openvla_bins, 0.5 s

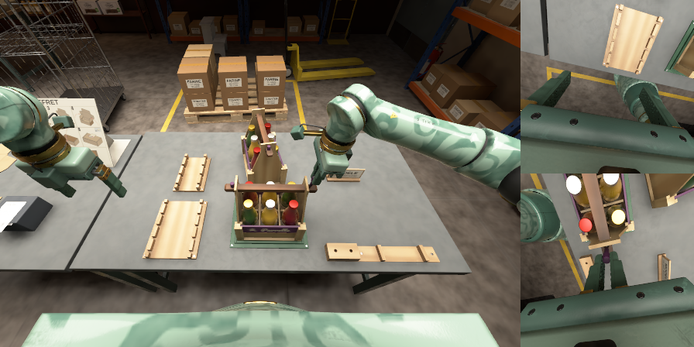R 150 12 532, -10 62 78, 1 -78 62, 10. L -381 41 456, 0 62 78, 100 0 0, 110. Base. Head 0 52. Camera 693, 0 -62 -78

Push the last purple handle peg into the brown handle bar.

126 133 134 126 127 129 1 128 128 128 128 128 128 255 128 128 128 128 128
